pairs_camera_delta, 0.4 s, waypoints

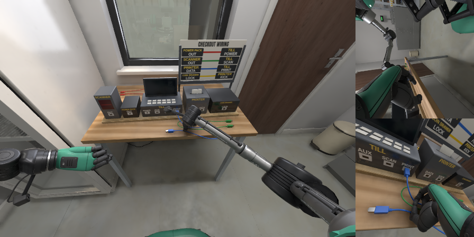R 43 55 655, -15 70 70, 32 -64 70, 0, tips 18 39 107, 20 51 108, 7 45 63, -10 42 57, -22 41 51. L -285 143 461, 17 -1 98, -97 -17 17, 17, tips 15 -24 124, 15 -69 125, 6 -44 74, -10 -40 66, -22 -39 60. Base. Head -6 34. Camera 1292, 1 -74 -67

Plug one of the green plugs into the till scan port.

R: position x=-5 y=-15 z=-20 rotation rx=+0.0 ry=+0.0 rz=-0.1 thumb thumb_x=+1 thumb_y=+11 thumb_z=-6 index index_x=+1 index_y=-10 index_z=-7 middle middle_x=+0 middle_y=+0 middle_z=+0 ring ring_x=-1 ring_y=+1 ring_z=-1 little little_x=+0 little_y=+1 little_z=-1 | L: position x=+0 y=+0 z=+0 grip=+1 thumb thumb_x=+0 thumb_y=+0 thumb_z=+0 index index_x=+0 index_y=+0 index_z=+0 middle middle_x=+0 middle_y=+0 middle_z=+0 ring ring_x=+0 ring_y=+0 ring_z=+0 little little_x=+1 little_y=+0 little_z=+1 | base forward=+0 left=+0 turn_left=+0.0
